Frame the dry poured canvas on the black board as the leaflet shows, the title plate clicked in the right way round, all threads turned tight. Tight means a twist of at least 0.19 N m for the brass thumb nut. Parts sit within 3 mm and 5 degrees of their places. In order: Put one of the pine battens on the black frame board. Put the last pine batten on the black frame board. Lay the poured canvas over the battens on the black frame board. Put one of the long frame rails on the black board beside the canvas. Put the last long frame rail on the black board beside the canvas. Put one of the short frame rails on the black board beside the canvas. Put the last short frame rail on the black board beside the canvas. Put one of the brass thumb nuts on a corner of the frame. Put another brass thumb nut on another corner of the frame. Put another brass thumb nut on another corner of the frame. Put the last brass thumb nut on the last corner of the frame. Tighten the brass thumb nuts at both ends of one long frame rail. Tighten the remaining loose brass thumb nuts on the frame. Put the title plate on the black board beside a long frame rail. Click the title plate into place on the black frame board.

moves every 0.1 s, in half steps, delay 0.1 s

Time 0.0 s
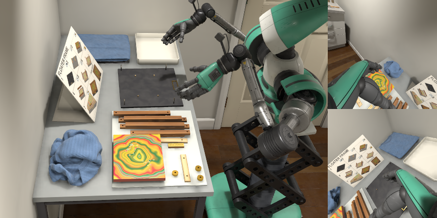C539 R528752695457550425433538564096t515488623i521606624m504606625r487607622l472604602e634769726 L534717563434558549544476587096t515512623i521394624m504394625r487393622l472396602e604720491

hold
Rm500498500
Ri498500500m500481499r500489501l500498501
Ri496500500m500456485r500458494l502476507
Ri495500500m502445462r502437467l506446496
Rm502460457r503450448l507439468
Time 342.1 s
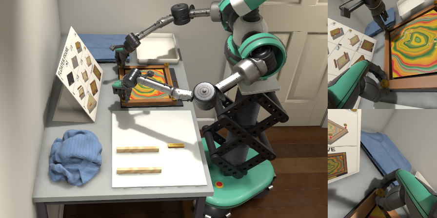C539 R464810724500600499445501583021t516528625i524563626m507565626r490541558l478541552e540750762 L474811651500600499558499419021t516472625i524437626m506435626r491460558l478459553e561758594

R502498500500406500500t500495500i500506500m500505500r500500502l501499502 L500498502500412500500t500505500i499492499m500494500r500500502l500500502
R502500500498406500500t500497500l501499504 L500500500500412500500t499504500m500496500r499500504l501501504
R502500500498406500500m499502500r500501505e537482559 L498500502500412500500i500496499r499501504l500500503
R502498500498406502500r500500504l500500503 L498500502500410500500r500500502l500500503
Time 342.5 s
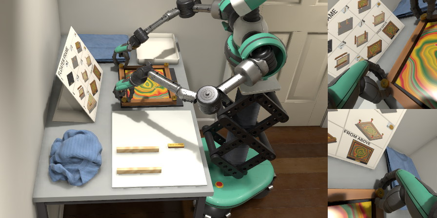C539 R465810724501600500404501529031t516523624i524568625m507570626r490540559l478540554e548747778 L474811651500600499596499471031t516476625i524430626m507429626r491460560l478460555e564760591

R502498502498410500500r500500502 L498498500500414500500i500501500m500501500r500500502l500500502
R500498502498418500500t499500500r500500502l500500502e513482518 L500498500500422500500r500500502e478504554
R498498500498424502500r500500502 L500500502498428498500r500500502l500500501
R498496500498426502500 L500500500498430498500r500500502l500500501
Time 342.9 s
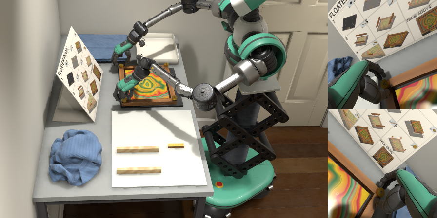C539 R465810724501600501407501464032t515523624i524569625m506570626r490541563l478540558e552743785 L474811651500600500594500533032t515477625i524430625m507430626r490460563l478460558e560762600

R500500502498426500500r500500502l501500501 L500502500500428498500
R498498500498422500500t500505500i499495500m500494499l501499501 L500500500500426498500t500494500i500505500m500506500r500499502l501501501
R498498500498416500500 L500500502500422498500
R500498498498430500500t500505500i500495500m500494500 L502500502500434498500t500494500i500505500m500506500
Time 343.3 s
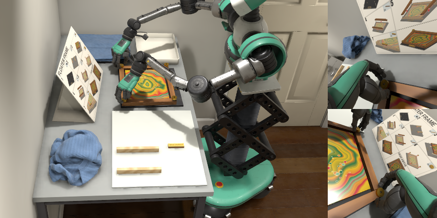C539 R465810725501600500440501420030t515524624i524568625m506569626r490541566l479539559e551745782 L473811651500600500564500577029t515475625i524431625m507432626r490460565l478460559e555762615

R502500498498464502500t500504500i500495500m500495500 L502500502498468498500t500499500i500505500m500506500
R502498500500508502500t500501500i500495500m500495500 L502500500498508500500i500505500m500501499
R502498500502552500500t500499500i500497500m501500500e522480537 L502500500500548500500i500505500e507510438
R500500502502576500500t501506498m500498498 L502498500500572500500t501496499i500501500m500503499
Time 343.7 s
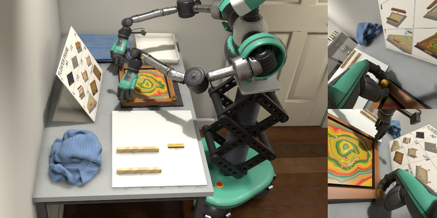C539 R465810724500600499464499407020t515528625i524563626m506563626r490541566l479539560e548747777 L473811651500600499543501590021t514473625i524437626m507437626r490459566l479461559e554761624

R500500502500580500500t502512497i499497499m500495498r500500497l500500498 L502498500500576500500t501490498i499503499m500506499r500500498l500500499
R502498502500576500500t502516496i499494498m499492497 L502498502500572500500t501486497i499506498m499508498r500500497l500500497
R502500500500574500500t502514496r500500497l501500497e514506512 L500500502502572500500t500488497m499506498
R500500498498578500500t501512497r500500497 L500500502502574500500t499489497i499506498r500500497l501499497
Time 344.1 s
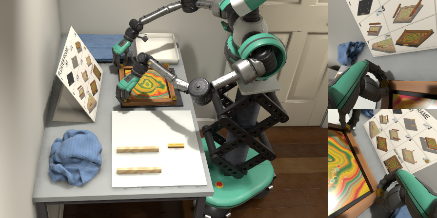C539 R465810724501600500424501435019t515530624i524562626m506564625r490541564l479539558e552742785 L474811651500600499579501561019t516471625i524437626m507438626r490459565l479461559e557763607

R500498500500584500500m500492497l501501497 L502498502500576500500r500500497e522490440
R500498500500588500500r500500497 L502500500500582500500l501499498
R498498500500590500500l500500498 L502500500502586500500i499506498m501507497r500500497l500500498
R498498500502592500500r499500497l500500498 L502498500502586500500t500488497i499507498m501508497l500500498
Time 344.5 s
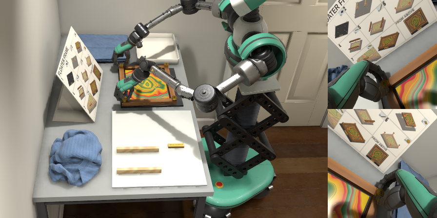C539 R465810724501600499400501498018t515531624i525562626m506563625r491540560l480540555e551745783 L474811651500600498600500500017t515470625i524438626m505438626r490460561l479460555e562761595

R500498500502592500500 L502498500502586500500t500487496r500500497l500500498
R500498500500592500500 L502500500502586500500t500486496m500509497r499499497l500499498
R500500500500592500500t502513496i498494498r500501498l500501499e460510421 L502500500502586500500
R500500500502592498500 L502498500500586500500
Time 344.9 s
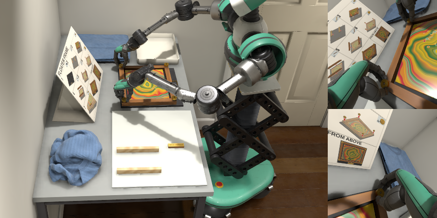C539 R465810724500600499421501562018t515530624i524562625m506563625r490540558l479540553e544750771 L474811651500600499580499440017t515470624i524438626m507437626r490459558l479460552e563758591

R500498500502572498500t501507498i499497499m500496499r500501500 L502498500500570500500t500493498i499504499m500505498
R502498500502538500500t500501500i501500500m500501500r500499501l500499501 L502500500502536500500t501500500i500501500m500501500r501501501l500501501
R502498500500512500500t500499500i501501500 L502498500500512500500t500501500i500499500m500499500
Rt500499500i500502500m500502500 Lt500501500i500498500m500498500
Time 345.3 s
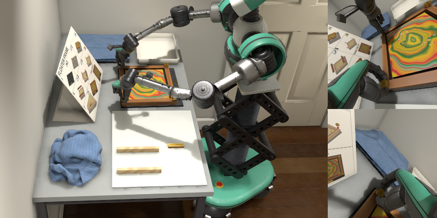C539 R464810724500600499460501592018t515529624i524562625m506563626r490541557l479541552e539751757 L474811651500600499544499410018t515471625i524438626m507437626r490459557l479459552e559757597

Rt500498500i500502500m500502500 Lt500502500i500498500m500498500
Rt500498500i500503500m500503500 Lt500503500i500497500m500498500
Rt500495500i500507500m500505500r500500502l501500502 Lt500505500i500494500m500493499r500500502l500500502
Rt500497500i499505500r500501504l501499503 Lt500503500m500494499l500500503
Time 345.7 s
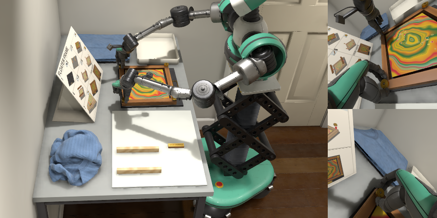C539 R464810724500600499462501593025t515526624i525566626m506567626r490540558l478539553e539751757 L474811651500600499542499409025t515474625i524434626m507434626r491460558l478460553e559757598

Rr500501504l501500505 Lm500497499r499499504
Rr500499503 Lr499500504
R500500500500480500500r500499503l500500503e505492521 L500500500500480500500m500501500r500501503l500500502
R500500502500442500500r500500502 L500500500500444500500r500501503
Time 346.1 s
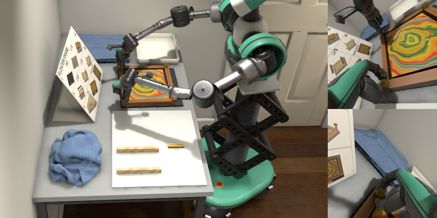C539 R465810724500600499462501593031t514524624i524570626m506570626r490540563l479539558e539751757 L474811651500600499542499409032t515476625i524430626m507429625r490459562l478460555e559757598

R502498502500416500500m501500500r500500502 L500498500500420500500r500500502l500500502e524496456
R504498501500408500500 L502498502500414500500
R502498502498408500500r500500502 L501498504500412500500r500499501l500500502
R500500502498408500500e538482569 L498500502500412500500
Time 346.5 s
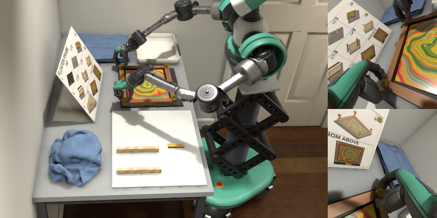C539 R465810724501600500420501560031t514524624i524570626m506570626r490540565l479539559e544749771 L474811651500600499581499442032t515476625i524430626m507430625r490460565l478460558e563757590

R500498500498406502500 L498500502500412502500r500500501l501500501
R502498500498406502500 L500500500500410500500l501501501
R502498500498410500500 L500498500500414500500
R500498502498416500500e511480517 L500498500500420500500
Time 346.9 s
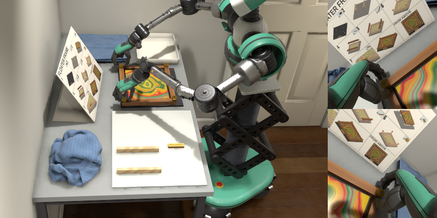C539 R465810724501600500400501494031t514524624i524570626m507570626r490540566l479539559e551745783 L474811651500600500600500504032t515476625i524430626m507430625r490460566l479460559e562760594

R498498502498422500500 L500500500500424498500
R496496501498426502500 L500500500498426498500
R498498500498426502500t501501500i500499500m500498500 L500502500498428498500t500498500i499503500m500501500e476496570
R498498502500422500500t501505500i500494500m500494500 L500500500500426498500t500494500i499507500m500505500
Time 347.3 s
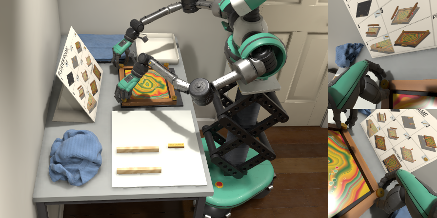C539 R465810724501600500425500434031t514524624i524570626m507570626r490540566l479539559e552743785 L474811651499600500578501563031t515476625i524430626m507430625r490460566l479461560e557762607

R500500500500416500500 L500500500500420498500i500507500m500505500
R499498496498432500500t500505500i500494500m500494500 L502500500500436498500t500494500i500507500m500506500
R502500498498468500500t500504500i500494500m500494500 Lt500500499i500507500m500506500
R502498500500514500500t500499500i500494500m500499500 L502500500498514498500i500507500m500503500
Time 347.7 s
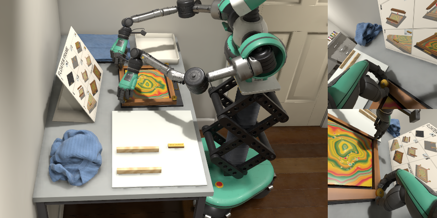C539 R465810724501600499468499405021t515528625i524564626m507564626r490540566l479539559e547748777 L473811651499600500539500592020t515471625i524438626m507435626r490460566l479461560e553759624

R502498502502556500500t500505499i499497499m500497499r500500499e524480541 L502500500500552500500t501493498i499504498m500503498
R502500502502578500500t501514496i499495498m499494497r500500498l500501498 L502500502500570500500t502484496i499505497m499504497r500500497l500500498e516510419
R502500502500580502500t503521493i498492496m499490495r500500497l501500497 L504498501500572500500t502477493i498508496m499507496l501500497
R502498500500576502500i498490496r500500497l501500497 L502498500500570500500i498510496m499508497r500500497
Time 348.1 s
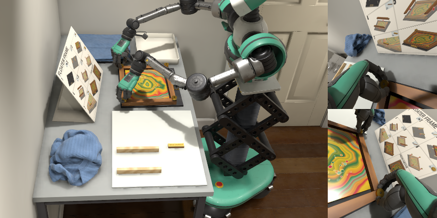C539 R465810724501600500432501426018t514530624i524562626m506563626r490540565l479539558e550744782 L474811652500600499570501571017t516470624i524439626m506437625r490460565l479461559e555761615

R502498500500576500500m500490495r500500497l501500498e512510510 L502498500500570500500t500480494i498511496r500500497l501499497
R500498500500578500500r500500497l500500498 L502498498500572500500t499481494r500500497
R500498500500584502500r500500497l500500498 L502498498502578500500r500500497l500500498e521488438
R500496500500588502500i498489497r500500497l500500498 L502498498502582500500r500500497l500500498
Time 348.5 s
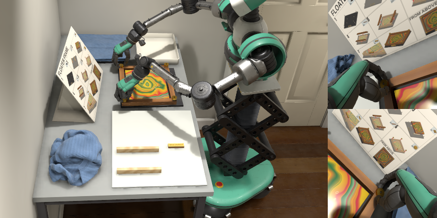C539 R465810725501600499403501476017t515531624i524563625m506563625r491540561l479539555e553745785 L474811652500600498597500525016t516469624i524439626m506437625r490460561l479460555e559761601

R500496500500592500500 L502498498502584502500
R498498500502592500500m499490496r500501498l500501498 L500498498502584502500m500509496r500499497l500499498
R498498500502592500500 L499498496502584500500
R500498500502592500500t501517495 L499498496502584500500t500482494
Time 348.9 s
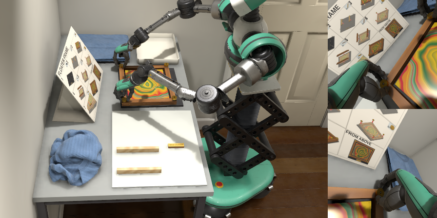C539 R465810725500600499409501542017t516530624i524562626m506562625r491540558l479540553e548748777 L474811652500600499593499464016t515469624i524439625m506437625r491460558l479460553e563758591

R500498500502570500500t501509498i499496499m500496499 L498496498502564502500t500491498i499505499m500504499r499500500
R500498500502534500500t500501500i500501500m501501500r500499501l500499501 L498496498502532502500t500501500i499500500m500500501r500501501l500500501
R500498500500510500500t500499500i500502500m501501500 L500498498500512502500i500499500m500499500
Ri500502500m500502500 Lt499501500i500499500m500498500
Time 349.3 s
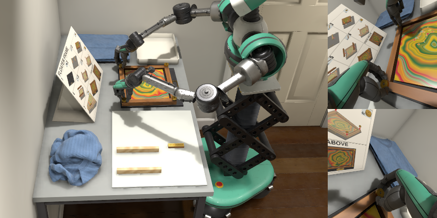C539 R465810725500600500434500575020t515529624i524563626m506563626r491540559l479540553e542751766 L474811651500600499573499432019t516471624i524438626m506436626r490460558l479460553e562757591

Rt501499500i500502500m500502500 Lt499501499i500498499m500498499
Rt501498500i500503500m500503500 Lt499503500i500497500m500497500
Rt500495500i500506500m500505500r500500502l500500502 Lt499506500i500493500m500496500r500500502l500500502
L500498500t499505500i500494500r500500505
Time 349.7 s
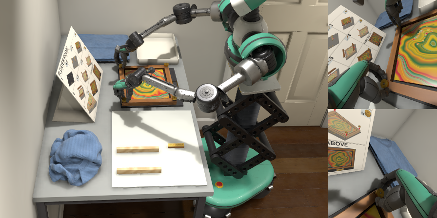C539 R464810725500600499434501575024t515527624i524565626m506566625r491539559l478539553e542751766 L474811651500600499573500431023t516473624i524436625m506434625r491460558l478460553e562757591

Rt500498500i499503500r499501504l500501504 Lt500502500r500499505
R502498500500492500500r499501504l500500503 L500498500500492500500r500500503l500500502
R502498500500458500500t500501500l500500503 L500498500500460498500r500500502e503492490
R502498502500424500500r500500502 L500500502500430498500r500500502l500500502
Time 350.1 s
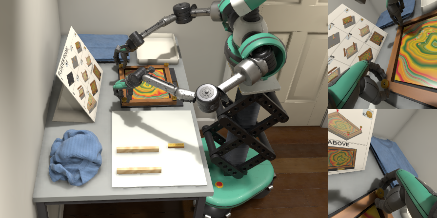C539 R464810724500600499429501571032t515523624i523570626m506569626r490540564l478540557e543751766 L474811651500600499577499436031t515476624i524430625m506431625r491460563l478460556e562757591

R503498504500408500500r500500502l501500502e539482571 L501498504500416500500l500500502
R504498501498406500500 L503498504500414502500r499500502l501501503
R502498500498406500500 L500498502500414502500
R502500500498406500500 L498500500500414500500
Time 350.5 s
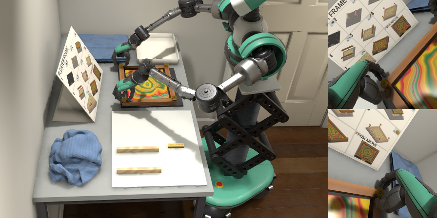C539 R465810725501600500402501520031t515524624i523570626m506569626r490540566l479539559e550748779 L474811651500600499599500484031t515476624i524430625m506431625r490460565l478460558e562757591

R500500500498412502500e516480526 L498500500500420498500
R500498502498418502500 L500500502498426498500
R498496502498422500500 L500500502498428498500
R498498500498424500500 L502500500498430498500
